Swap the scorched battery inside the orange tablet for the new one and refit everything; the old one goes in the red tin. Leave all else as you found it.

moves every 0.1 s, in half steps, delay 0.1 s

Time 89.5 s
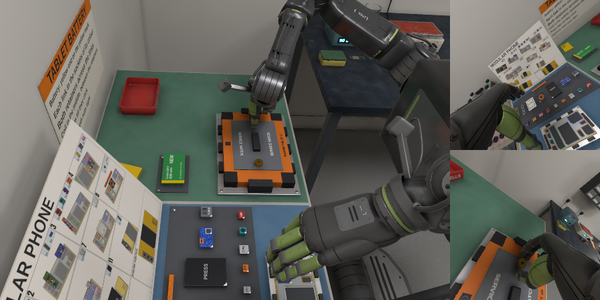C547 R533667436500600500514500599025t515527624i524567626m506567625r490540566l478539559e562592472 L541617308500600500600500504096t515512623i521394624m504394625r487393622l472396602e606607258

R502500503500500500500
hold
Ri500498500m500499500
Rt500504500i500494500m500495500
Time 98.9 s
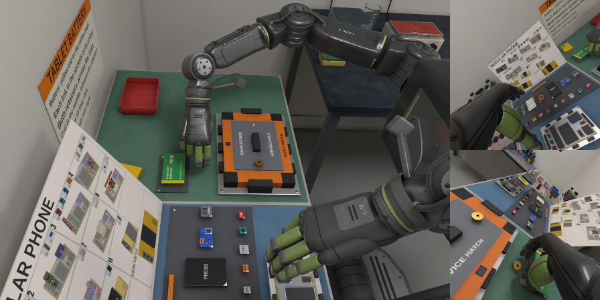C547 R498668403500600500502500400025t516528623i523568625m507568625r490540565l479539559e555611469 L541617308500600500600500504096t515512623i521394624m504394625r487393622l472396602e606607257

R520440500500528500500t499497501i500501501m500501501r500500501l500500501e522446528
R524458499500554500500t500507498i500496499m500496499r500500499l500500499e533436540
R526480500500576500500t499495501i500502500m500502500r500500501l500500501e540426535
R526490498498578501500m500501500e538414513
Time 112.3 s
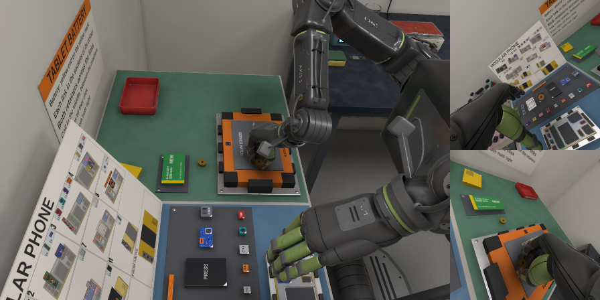C547 R534668398501600500425500566012t515531624i524559626m506558625r490540561l479539556e558585449 L541617308500600500600500504096t515512623i521394624m504394625r487393622l472396602e606607258

R500498500498386501500i497489496m500492497r500500497l500500498
R500498500498386501500m500493497l500500498e527504603
R501496502498388501500t501520493r500501497l500501498
R501498502500394500500e535516591
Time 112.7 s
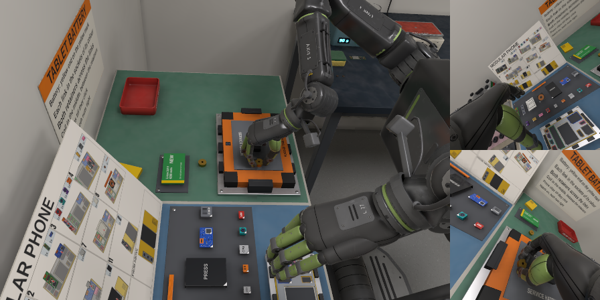C547 R534668398501600500401500486012t515531624i524559626m506558625r490540558l479539553e564587471 L541617308500600500600500504096t515512623i521394624m504394625r487393622l472396602e606607258

R501498502500404500500
R501496502498416501500i498488496r499501499l500501499e527506548
R501498502498432501500
R501498502498442501500
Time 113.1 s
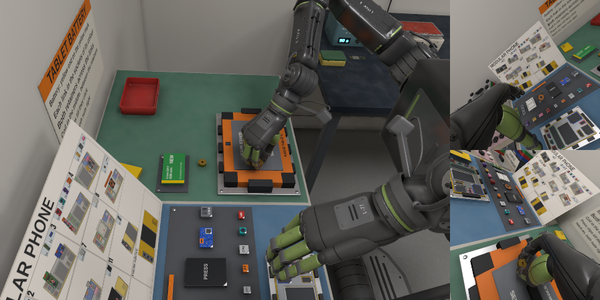C547 R534668398500600500429500429012t515532624i524559626m506558625r490541557l478541552e570588483 L541617308500600500600500504096t515512623i521394624m504394625r487393622l472396602e606607257

R500496500500446500500t500516495i498489496m500494497r500501499l500501499e503516513
R500496500500446500500t500513496i498491496m500496498e494552525
R500496500498442501500r500502499e489584534
R501498502498440501500t500515495i498491497e484592522
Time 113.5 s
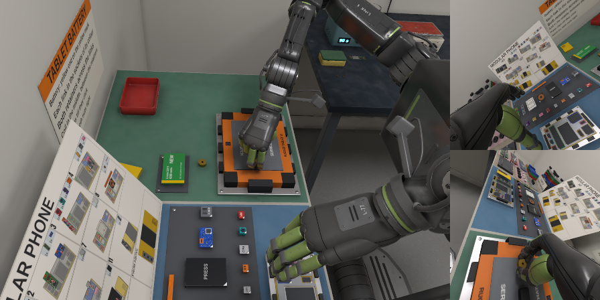C547 R534668397500600500464500407013t515531624i524559625m506558625r490543556l478542551e569598488 L541617308500600500600500504096t515512623i521394624m504394625r487393622l472396602e606607258

R501498502498438501500t500517495i498490497m500495498e482592509
R502496499501426502500t500519494i497488496m500494497e474596490
R501498502501408502500t500520493m500493497e465586464
R501498502500394500500
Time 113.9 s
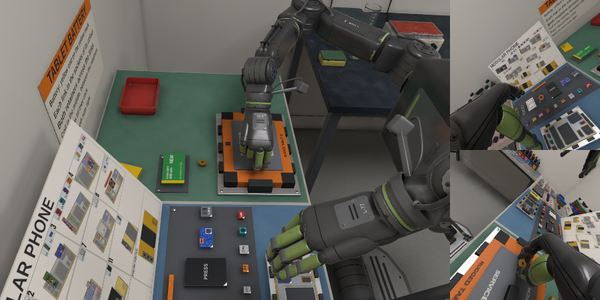C547 R534668397500600500520500402012t515532624i524559626m506559625r490543556l478542551e563618485 L541617308500600500600500504096t515512623i521394624m504394625r487393622l472396602e606607257

R503498500500386500500
R503498500501382502500e451510401
R504498499501382502500e456488397
R504498499501382502500
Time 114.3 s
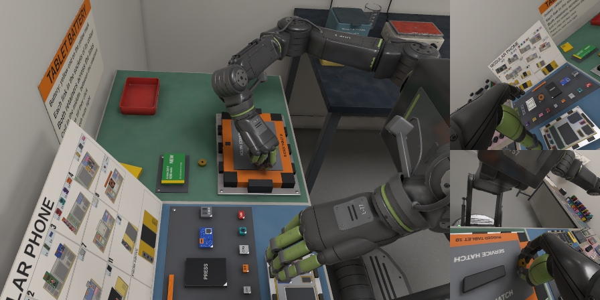C547 R534668397500600499588500452012t515532624i524559626m506559625r490543556l478542551e554621466 L541617308500600500600500504096t515512623i521394624m504394625r487393622l472396602e606607257

R504496499501384502500e474472398
R503494500501382502500e485442405
R504494502502384503500e495432418
R504492502504406502500
